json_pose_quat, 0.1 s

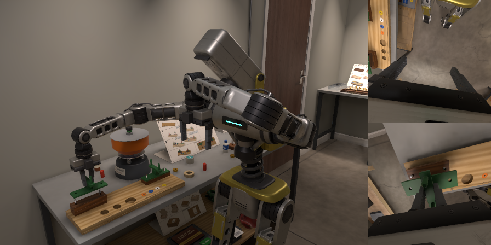R 513 -447 163, 0 0 -100, -100 1 0, 21. L 276 -38 392, 0 0 -100, 0 100 0, 110. Base. Camera 936 647 773, -63 -71 -31, -74 67 -3
{"right": {"position": [0.513, -0.447, 0.163], "rotation": [0.000, -0.702, 0.712, -0.002], "gripper": 0.021}, "left": {"position": [0.276, -0.038, 0.392], "rotation": [0.000, 0.001, -1.000, 0.001], "gripper": 0.110}, "base": [0.000, 0.000, 0.000]}

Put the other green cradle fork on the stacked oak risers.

{"right": {"position": [0.513, -0.457, 0.155], "rotation": [0.000, -0.702, 0.712, 0.001], "gripper": 0.000}}
